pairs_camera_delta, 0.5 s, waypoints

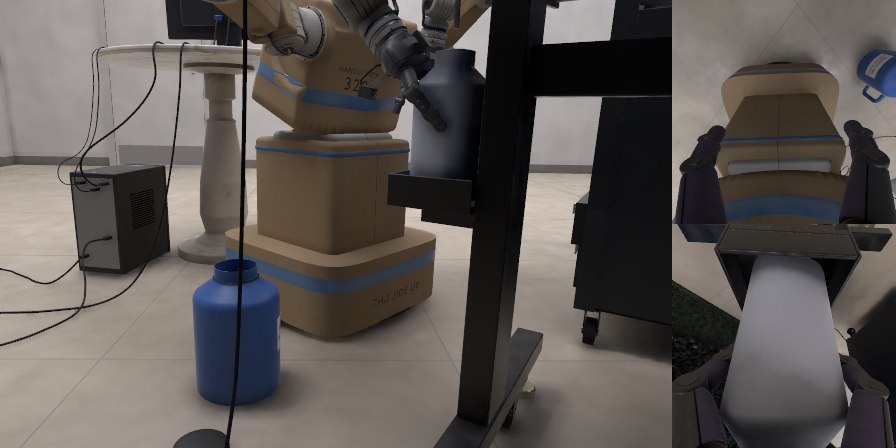R 163 -142 669, 54 81 -20, 56 -17 81, 87, tips 0 -54 146, 0 50 146. L 192 -277 1149, -18 91 37, -69 15 -71, 126, tips 0 75 146, 0 -74 147. Camera 547, 2 -98 -22

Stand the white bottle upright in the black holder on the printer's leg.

R: position x=+0 y=+1 z=+0 grip=+15 thumb thumb_x=+0 thumb_y=-11 thumb_z=+0 index index_x=+0 index_y=+11 index_z=+0 | L: position x=+0 y=+0 z=+0
